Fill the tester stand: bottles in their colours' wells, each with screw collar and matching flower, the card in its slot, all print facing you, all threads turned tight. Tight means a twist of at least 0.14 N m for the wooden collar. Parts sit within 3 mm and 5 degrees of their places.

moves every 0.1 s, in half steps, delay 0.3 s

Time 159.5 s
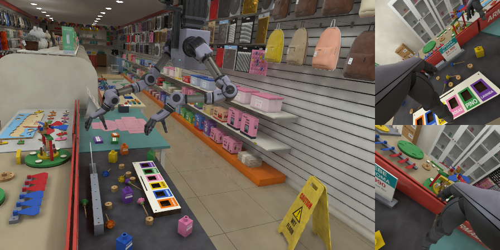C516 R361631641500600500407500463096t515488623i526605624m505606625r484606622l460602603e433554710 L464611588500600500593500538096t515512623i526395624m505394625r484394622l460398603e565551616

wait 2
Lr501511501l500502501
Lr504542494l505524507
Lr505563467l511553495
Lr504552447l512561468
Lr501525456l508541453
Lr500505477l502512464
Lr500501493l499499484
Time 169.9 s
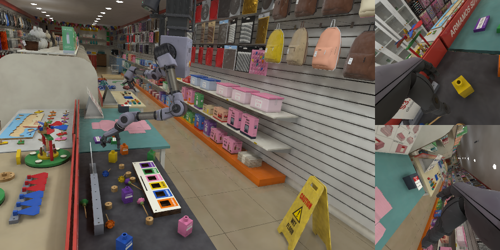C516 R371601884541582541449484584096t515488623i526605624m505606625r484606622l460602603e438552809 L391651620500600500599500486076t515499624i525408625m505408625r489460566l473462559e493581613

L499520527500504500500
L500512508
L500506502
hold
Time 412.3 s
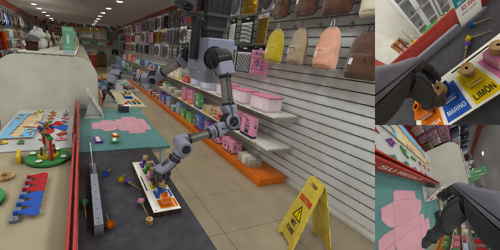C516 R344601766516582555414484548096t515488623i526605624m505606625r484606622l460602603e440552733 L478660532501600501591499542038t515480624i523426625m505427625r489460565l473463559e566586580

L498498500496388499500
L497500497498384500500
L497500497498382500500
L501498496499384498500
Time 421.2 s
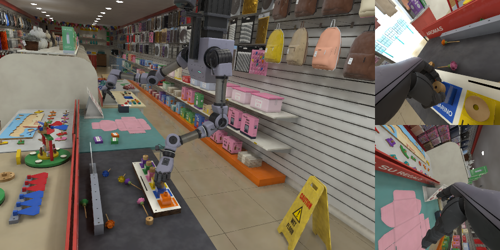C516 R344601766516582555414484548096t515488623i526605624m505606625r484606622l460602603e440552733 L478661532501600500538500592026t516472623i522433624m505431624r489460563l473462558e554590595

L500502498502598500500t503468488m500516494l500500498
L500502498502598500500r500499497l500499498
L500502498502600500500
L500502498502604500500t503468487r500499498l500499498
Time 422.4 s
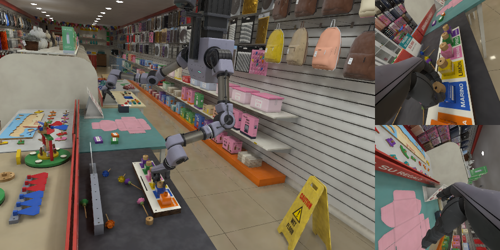C516 R344601766516582555414484548096t515488623i526605624m505606625r484606622l460602603e440552733 L479661532500600500576500435025t516473624i522434625m505432625r488458556l472460551e553581560

L500502502500536498500
L500502502500536498500
L498502501500536500500
L498502500500536500500t501469487r500499500
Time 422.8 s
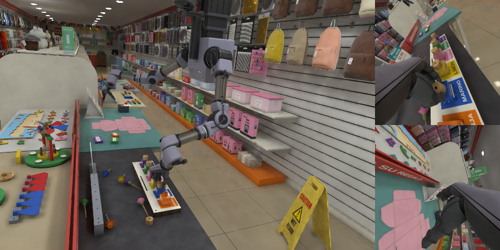C516 R344601766516582555414484548096t515488623i526605624m505606625r484606622l460602603e440552733 L479661532499600500556500417025t516473624i522434625m505432625r488458556l472460551e545580558

L498500501500532498500
L498500501500522498500
L498502501500516500500
L498502501500512500500
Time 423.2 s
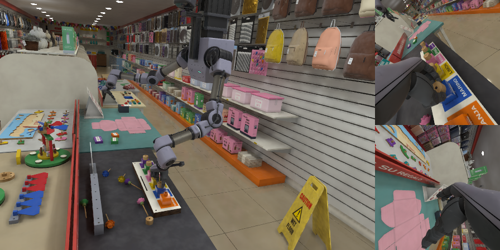C516 R344601766516582555414484548096t515488623i526605624m505606625r484606622l460602603e440552733 L479661532499600500533500406025t517473624i522434625m505432625r488458556l472460551e536579558

L500500500500496500500t498469488i499515495
hold
hold
hold
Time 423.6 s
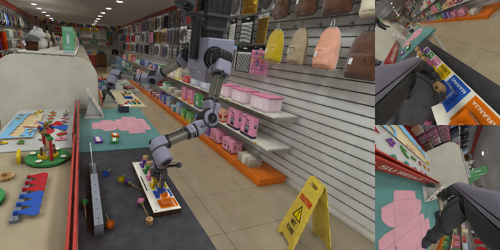C516 R344601766516582555414484548096t515488623i526605624m505606625r484606622l460602603e440552733 L479661532500600500521500402025t518472624i522434625m505432625r488457556l472460551e532579558

hold
hold
Lt499482495i500508498m500509497
L498502500t500498500i500501500m500501500
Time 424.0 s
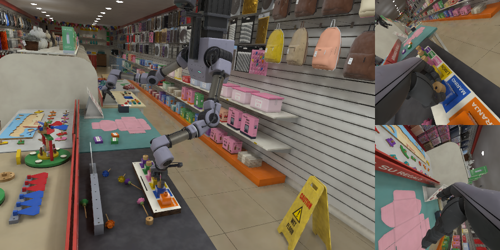C516 R344601766516582555414484548096t515488623i526605624m505606625r484606622l460602603e440552733 L479661532500600500525500403025t516473624i522434625m505432625r488457556l472460551e533579558

L498500500t500501500i500499500m500499500
L498498500500500500500
L498488500500496500500t499500500i500499500m500499500
L497476495500490500500i500499500m500499500
L494466482500470500500t499503499i500495500m500496500
L489466470500446500500t499509499i501491500m500491500r500502504l500501504
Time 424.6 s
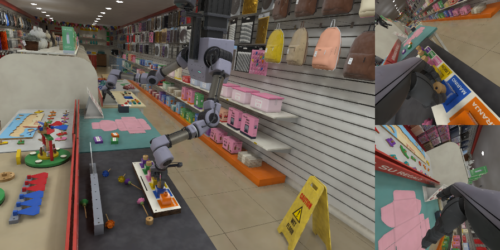C516 R344601766516582555414484548096t515488623i526605624m505606625r484606622l460602603e440552733 L479661532500600500525500403029t517475624i522432625m505431625r488457556l472460551e533579558

L484474459500424500500t499511500i501488500m500489500r500501505
L479484451500408500500t499511500i501488500m500489500r500501505l500501505
L480488450500406500500t500510500i501489500m500489500r500501505l500501504
L482490456500414502500t500507500i501494500m500494500r500501505l500501504
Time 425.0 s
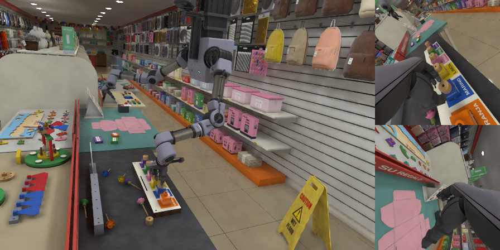C516 R344601766516582555414484548096t515488623i526605624m505606625r484606622l460602603e440552733 L477655528500600500545500411036t516478624i523428625m505426625r488457557l472460552e541578555

L485494467500436502500r500501504
L491496479500458502500
L495498488500478502500m500501500
hold
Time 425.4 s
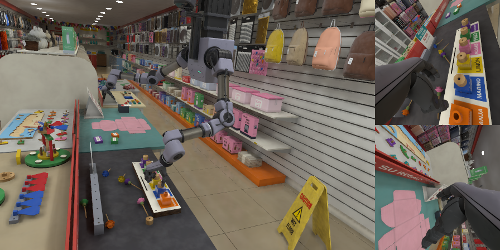C516 R344601766516582555414484548096t515488623i526605624m505606625r484606622l460602603e440552733 L473652518501600500590499457063t515491624i524414625m505413625r489459564l473462558e553577554

hold
hold
hold
hold
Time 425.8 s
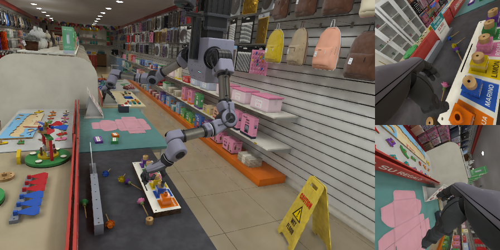C516 R344601766516582555414484548096t515488623i526605624m505606625r484606622l460602603e440552733 L472651515500600500597500476064t515493624i524414625m505414625r489460566l473462559e555578555

B500504500
B500517500
B501533500
L502498490 B501544500
B501545500
B500536500
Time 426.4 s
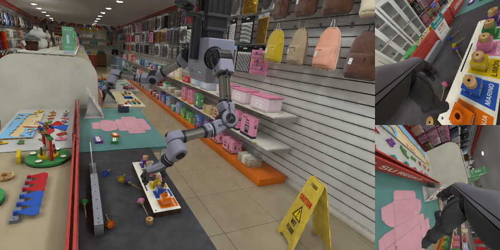C516 R345601765516582556414483548096t515488623i526605624m505606625r484606622l460602603e441552731 L473651514500600500597500476064t515493624i524414625m505414625r489460566l473462559e556578552

B500521500
hold
hold
hold
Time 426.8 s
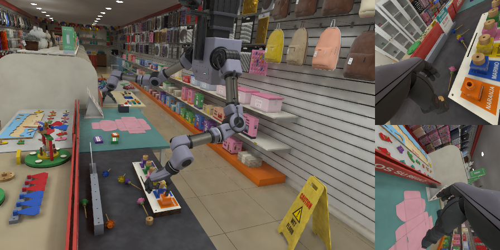C516 R352601746516582555414484548096t515488623i526605624m505606625r484606622l460602603e447552714 L479651495500600500597500476064t515493624i524414625m505414625r489460566l473462559e562578535

hold
hold
hold
L494506492500488500500
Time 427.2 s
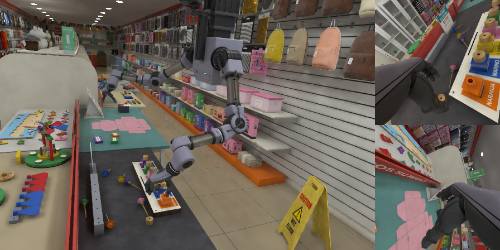C516 R352601746516582556414484548096t515488623i526605624m505606625r484606622l460602603e448552712 L480651495500600500597500476064t515493624i524414625m505414625r489460566l473462559e563578534

L488516483500472500500
L476530471500450500500
L469540461500436500500
L467542461498436500500
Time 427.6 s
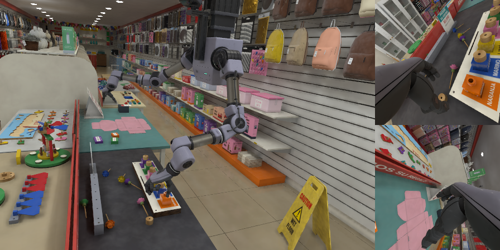C516 R352601746516582555414484548096t515488623i526605624m505606625r484606622l460602603e447552712 L479652494500600500598500479064t515493624i524414625m505414625r489460566l473462559e562578534

L471542466498444500500
L482532481498464500500
L492522492498484500500
L499512498
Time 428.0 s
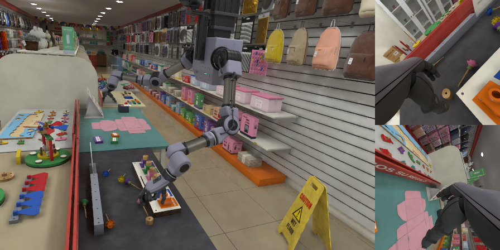C516 R352601745516582555414484548096t515488623i526605624m505606625r484606622l460602603e448552712 L474659486500600501598500521064t515493624i524414625m505414625r489460566l473462559e553581540

L500504498
L500502498
hold
hold
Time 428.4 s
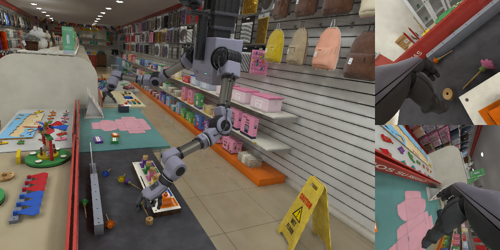C516 R352601745516582555414484548096t515488623i526605624m505606625r484606622l460602603e448552712 L471665484500600501593499537064t515493624i524414625m505414625r489460566l473462559e547582542

hold
L500508500t500495500i500504500m500503500
L500520500500498502500t500492500i499507500m500507500
L500536502t500489500i499510500m500510500
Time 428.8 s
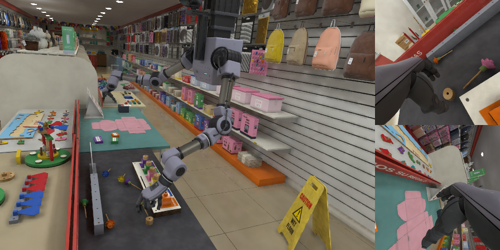C516 R352601745516582555414484548096t515488623i526605624m505606625r484606622l460602603e448552712 L471665484500600500593500537064t515493624i524414625m505414625r489460566l473462559e546582542

L501546502t500488500i499511500m500511500
L500546500t500489500i499511500m500511500
L500540498t500491500i499511500m500511500
L500528498t500497500i500505500m500505500
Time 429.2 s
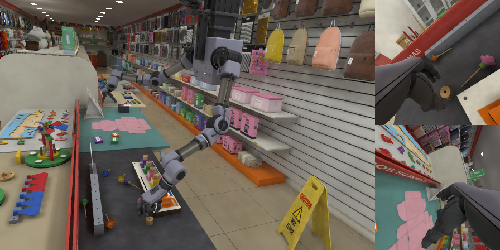C516 R352601745516582555414484548096t515488623i526605624m505606625r484606622l460602603e448552712 L471671484499600500593500537048t515484624i523422625m505422625r489460566l473462559e544582542

L500514500t500498500i500504500m500504500
L501508502t500495499i500502499m500503499
Lt502481495i499509498m500509497r500500498l500500498
L500500500t503470489i499514495m500514494r500500497
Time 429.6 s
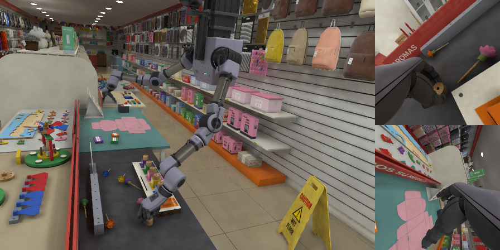C516 R352601745516582555414484548096t515488623i526605624m505606625r484606622l460602603e448552712 L471678484499600500593501537029t515476624i522432625m505432625r489460566l473462559e535579541

L500500500i499513496l500500497
Lt502473491i499514496m500515494r500500497
Lt502476492r500500497l500500498
L500498500t502478493i499511497m500513495l500500498
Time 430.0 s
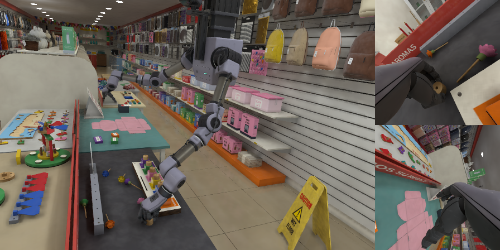C516 R352601745516582555414484548096t515488623i526605624m505606625r484606622l460602603e448552712 L471678484499600500593500537025t515473624i522434625m505433625r489460564l473462557e533579540

L500490500t502481494i499509497m500511496r500500497l500500498
L500482500500498500500t502484496i499507498m500509497l500499498
L503470505500488500500t501487497i500506499m500508498r500499497l500499498
L506462510500476498500t501488497l500499498
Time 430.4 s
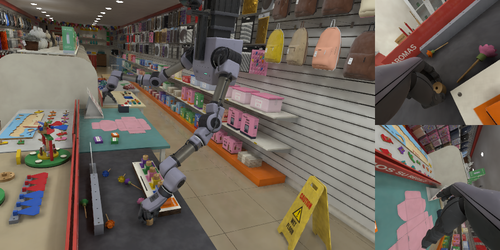C516 R352601745516582555414484548096t515488623i526605624m505606625r484606622l460602603e448552712 L471678484499600500593500537025t515473624i522435625m505433625r489460560l473462555e534579540

L508462517500462500500t501488497i500505499m500507498r500499498l500499498
L508466518500448502500t501489498r500499499
L511470521500436500500t501490498r500499499l500499499
L512474526500426500500r500499499
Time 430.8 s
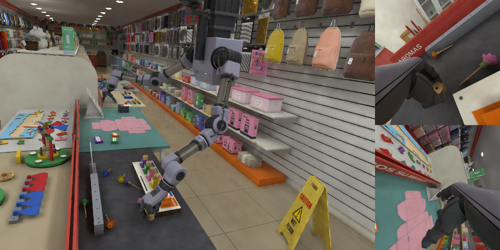C516 R352601746516582555414484548096t515488623i526605624m505606625r484606622l460602603e447552712 L472671485501600500587499548026t515474624i522434625m505433626r488459557l473461552e542583545

L514474528500416500500i500504499m500506498
L515474533500408500500
L516474533498400500500
L516472535498394500500
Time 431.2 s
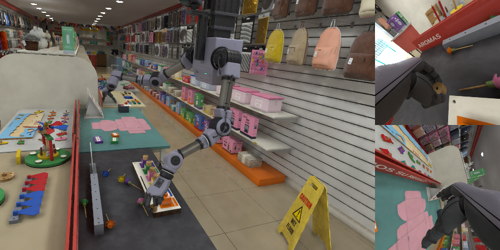C516 R352601745516582555414484548096t515488623i526605624m505606625r484606622l460602603e448552712 L475665490500600500554500584026t515475624i522435625m505433626r488457556l472460551e549587555

L518472535500392498500
L518472535500394498500
L518472535500394498500
L517476537502394499500
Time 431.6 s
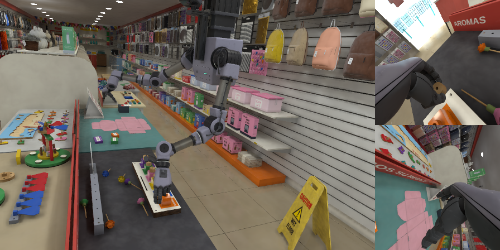C516 R352601746516582555414484548096t515488623i526605624m505606625r484606622l460602603e448552712 L479659497499600500482500598026t515475624i522434625m505433626r488457556l472460551e543588564

L517480537502396499500
L518484535502398499500
L516492533502406499500
L514502526505422497500
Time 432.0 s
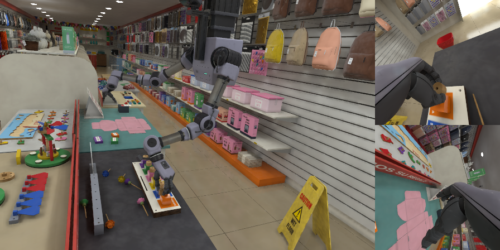C516 R352601745516582555414484548096t515488623i526605624m505606625r484606622l460602603e448552712 L483653505498600499417499556026t515475624i522434625m505433626r488457556l472460551e529586565

L510510519505448497500
L506512510502474499500
L503512505502490500500
hold
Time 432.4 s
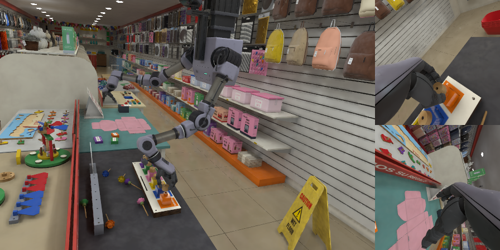C516 R352601745516582555414484548096t515488623i526605624m505606625r484606622l460602603e448552712 L486652511500600499400500496026t515475624i522434625m505433626r488457556l472460551e522582559

L498502500
hold
hold
hold
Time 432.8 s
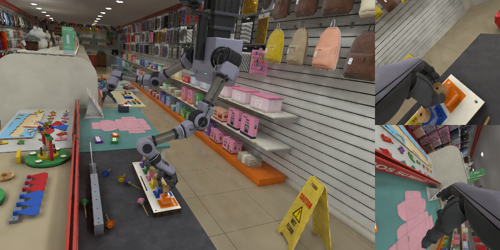C516 R352601745516582555414484548096t515488623i526605624m505606625r484606622l460602603e448552712 L487654512500600499401500488026t515475624i522434625m505433626r488457556l472460551e521581558

L505508505485500511500
L510514511469500523500
L513516514472500522500
L505510505482500514500
L495502495492500508500
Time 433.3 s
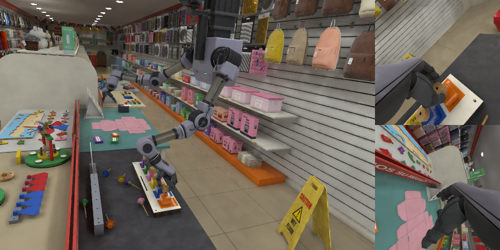C516 R352601745516582555414484548096t515488623i526605624m505606625r484606622l460602603e448552712 L486654512496600495401496488026t515475624i522434625m505433626r488457556l472460551e523582559

L495500495498500501500
L495502495508500494500
L493504494516500487500
L494504492520500485500
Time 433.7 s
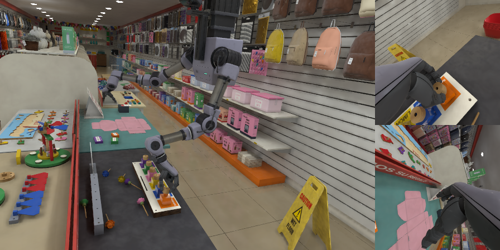C516 R352601745516582555414484548096t515488623i526605624m505606625r484606622l460602603e447552712 L487657512485597481402483490026t515475624i522434625m505433626r488457556l472460551e532587566

L498504493523500483500
L499502496515500489500
L498500500
L501500502500500498500
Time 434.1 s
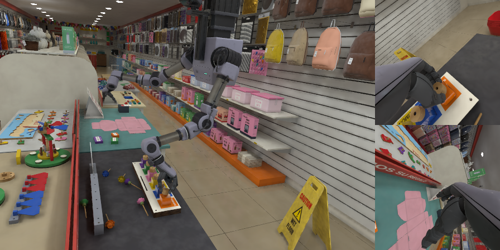C516 R352601745516582555414484548096t515488623i526605624m505606625r484606622l460602603e448552712 L486658512492599490401491489026t515475624i522434625m505433626r488457556l472460551e525584561

hold
hold
L498504500505508497500t500488497m500507497
L498506500507522496500t500486497i500505499m500508497
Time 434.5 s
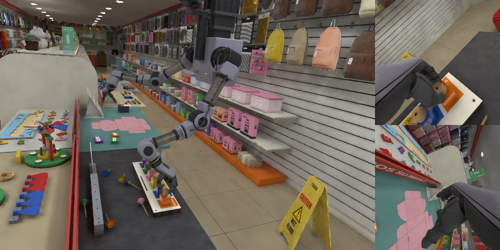C516 R352601746516582555414484548096t515488623i526605624m505606625r484606622l460602603e448552712 L487658512498600497401497488026t515475624i522434625m505433626r488457556l472460551e521581558

L496504499505558497500t501486496
L498504501500594498500t501485496i500506498m500509497
L497504503498614500500
L497504503500616502500
